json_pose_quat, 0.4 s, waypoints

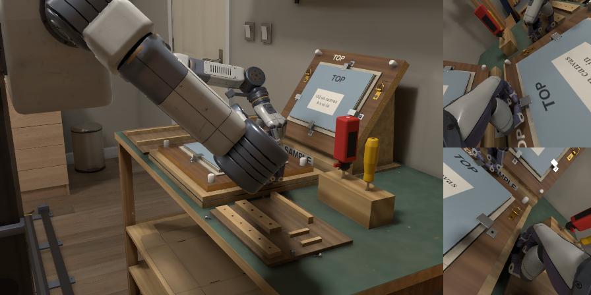R 513 -31 27, 0 0 -100, 100 7 0, 9, tips 18 30 106, 18 64 108, 7 43 74, -10 40 66, -22 39 59. L 668 193 53, 0 1 -100, -16 99 0, 0, tips 17 -35 106, 19 -54 108, 7 -44 72, -10 -41 63, -21 -39 58. Base. Camera -82 -974 493, 43 85 -30, 89 -45 0
{"right": {"position": [0.513, -0.031, 0.027], "rotation": [0.002, -0.681, -0.732, 0.000], "gripper": 0.009, "thumb": [0.018, 0.030, 0.106], "index": [0.018, 0.064, 0.108], "middle": [0.007, 0.043, 0.074], "ring": [-0.010, 0.040, 0.066], "little": [-0.022, 0.039, 0.059]}, "left": {"position": [0.668, 0.193, 0.053], "rotation": [0.002, -0.082, 0.997, 0.003], "gripper": 0.000, "thumb": [0.017, -0.035, 0.106], "index": [0.019, -0.054, 0.108], "middle": [0.007, -0.044, 0.072], "ring": [-0.010, -0.041, 0.063], "little": [-0.021, -0.039, 0.058]}, "base": [0.000, 0.000, 0.000]}

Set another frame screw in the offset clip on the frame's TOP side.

{"right": {"position": [0.513, -0.032, 0.011], "rotation": [-0.020, -0.702, -0.711, 0.020], "gripper": 0.008, "thumb": [0.017, 0.030, 0.106], "index": [0.017, 0.064, 0.108], "little": [-0.021, 0.040, 0.059]}, "left": {"thumb": [0.017, -0.034, 0.106], "index": [0.019, -0.055, 0.108], "little": [-0.021, -0.039, 0.057]}}
